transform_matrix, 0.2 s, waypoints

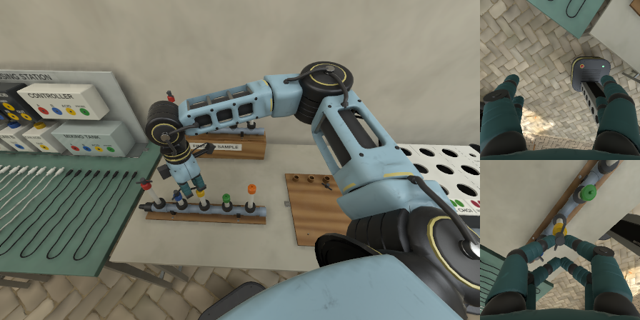R 420 -45 987, -1 0 -100, -99 -15 1, 7, tips 19 -12 130, 19 12 131, -19 6 128, -19 -5 128. L 328 377 1068, 0 0 -100, 0 -100 0, 112, tips 19 66 131, 19 -66 131, -19 -66 131, -19 66 131. Base. Head -29 47. Camera 123 -37 1389, 59 -34 -73, -49 -87 0
right matrix: 0.149 -0.989 -0.006 0.420 -0.989 -0.149 -0.004 -0.045 0.003 0.007 -1.000 0.987; gripper: 0.007; thumb: 0.019 -0.012 0.130; index: 0.019 0.012 0.131; middle: -0.019 0.006 0.128; ring: -0.019 -0.005 0.128
left matrix: 1.000 0.000 -0.001 0.328 0.000 -1.000 0.000 0.377 -0.001 0.000 -1.000 1.068; gripper: 0.112; thumb: 0.019 0.066 0.131; index: 0.019 -0.066 0.131; middle: -0.019 -0.066 0.131; ring: -0.019 0.066 0.131
base: 0.000 0.000 0.000
head: -0.512 0.818

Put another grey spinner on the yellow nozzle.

right matrix: 0.149 -0.989 -0.006 0.420 -0.989 -0.149 -0.005 -0.046 0.004 0.007 -1.000 0.980; gripper: 0.000; thumb: 0.019 -0.001 0.126; index: 0.019 -0.005 0.123; middle: -0.019 -0.002 0.123; ring: -0.019 0.003 0.124
head: -0.511 0.818
